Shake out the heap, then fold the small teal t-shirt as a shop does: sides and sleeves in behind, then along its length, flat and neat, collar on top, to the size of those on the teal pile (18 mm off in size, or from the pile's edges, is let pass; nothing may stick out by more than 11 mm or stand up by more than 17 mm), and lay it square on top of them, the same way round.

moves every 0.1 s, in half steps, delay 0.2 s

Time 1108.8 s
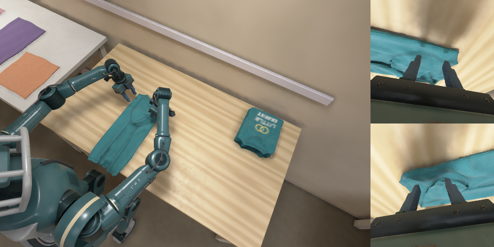C562 R471747397473595514453500412054e484704314 L436747420527595485547500588048e362700383

hold
hold
hold
B503500500
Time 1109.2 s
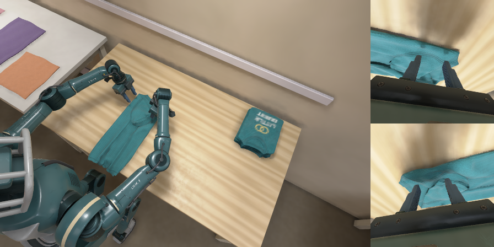C562 R471747397473595514453500412054e484704314 L437747420527595485547500588048e362700383

B513499500
B527498500
B536498500
B534498500
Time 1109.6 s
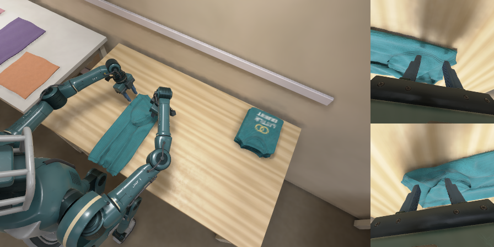C562 R473747401473595515453500412054e487704319 L439747424527595486547500588048e364700387

B521498500
hold
hold
hold
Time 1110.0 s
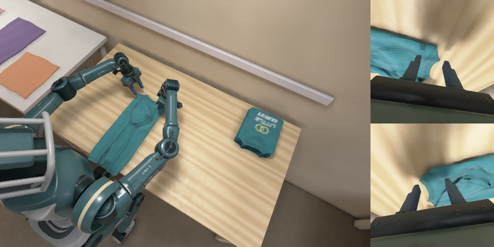C562 R479748410473595514453500412054e492704327 L445747433527595485548500588048e370700396

hold
hold
hold
R501516504 L499516502500500500497
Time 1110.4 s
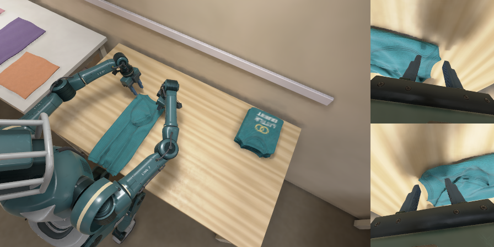C562 R479747409473595514453500412054e492704327 L444747432527595485547500588048e369700395

R504532508 L501532504500500500497
R505540510 L501542504
R505536510 L501538504
R501526504 L499528504
